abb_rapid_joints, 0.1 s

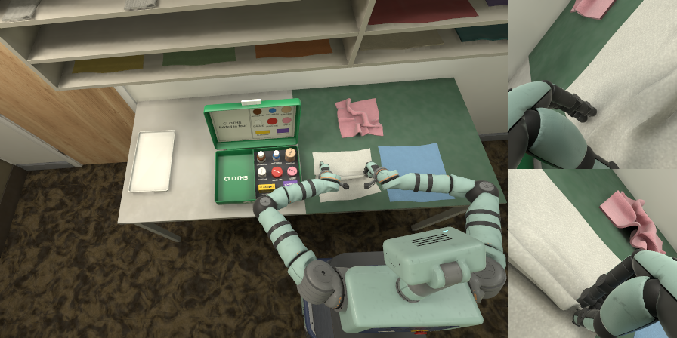R joints 80 48 -81 106 60 -81 108, 553 -94 12, 2 0 -100, 100 6 2, 0, tips 12 31 104, 19 41 105, 3 45 104. L joints 75 49 -75 106 60 -84 105, 555 105 13, 1 0 -100, -100 5 -1, 69, tips 12 1 106, 17 -79 107, 3 -82 106. Torso joints 181. Base. Camera 94 363 1209, 40 5 -92, -3 -100 -7
T_ROB_R: MoveAbsJ [80.2,48.3,-81.3,105.8,59.8,-81.1,108.2], vmax, fine, tool0;
T_ROB_R: g_MoveTo 0.0;
T_ROB_R: Set_thumb [12.4,30.9,104.0];
T_ROB_R: Set_index [18.5,40.9,105.1];
T_ROB_R: Set_middle [2.7,44.7,104.4];
T_ROB_L: MoveAbsJ [75.3,48.8,-75.0,105.8,60.1,-83.9,104.7], vmax, fine, tool0;
T_ROB_L: g_MoveTo 69.2;
T_ROB_L: Set_thumb [12.1,0.9,105.8];
T_ROB_L: Set_index [17.3,-79.4,107.1];
T_ROB_L: Set_middle [3.2,-82.5,105.8];
Set_torso [180.7];
Set_base [0.0,0.0,0.0];

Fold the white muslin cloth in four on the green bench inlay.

T_ROB_R: MoveAbsJ [80.2,48.3,-81.3,105.7,59.8,-81.0,108.1], vmax, fine, tool0;
T_ROB_R: Set_thumb [15.5,56.6,91.8];
T_ROB_R: Set_index [14.4,20.8,94.1];
T_ROB_R: Set_middle [3.5,38.0,101.1];
T_ROB_L: MoveAbsJ [75.1,48.6,-75.1,105.5,59.7,-83.7,104.7], vmax, fine, tool0;
T_ROB_L: g_MoveTo 54.0;
T_ROB_L: Set_thumb [13.1,-14.1,106.8];
T_ROB_L: Set_index [17.3,-72.4,107.5];
T_ROB_L: Set_middle [3.2,-78.4,105.8];
